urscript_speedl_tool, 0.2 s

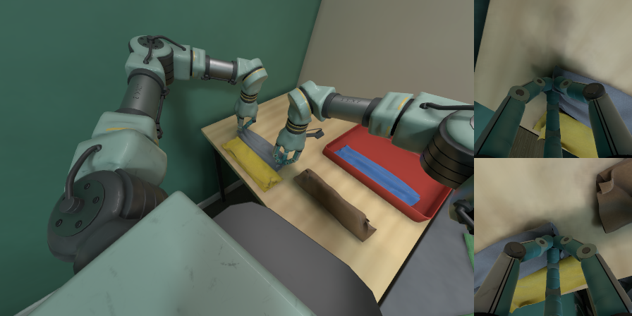R 173 455 366, 0 100 0, -39 0 -92, 1, tips 0 -7 147, 5 4 148, -10 6 148. L 25 453 554, -10 98 14, 99 9 13, 2, tips 0 10 147, 5 -4 148, -8 -5 147. Base. Camera 481, 0 77 64, 100 0 0

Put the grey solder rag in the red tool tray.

speedl(in_tool([-0.001, 0.003, 0.021, 0.00, 0.00, 0.00]), a=5) # right
rq_move(245) # right
set_thumb([0.000, 0.000, 0.000]) # right
set_index([0.000, 0.000, 0.000]) # right
set_middle([0.000, 0.000, 0.000]) # right
speedl(in_tool([-0.003, -0.002, 0.020, 0.00, 0.00, 0.00]), a=5) # left
rq_move(246) # left
set_thumb([0.000, 0.000, 0.000]) # left
set_index([0.000, 0.000, 0.000]) # left
set_middle([0.000, 0.000, 0.000]) # left
set_base([0.000, 0.000, 0.00])
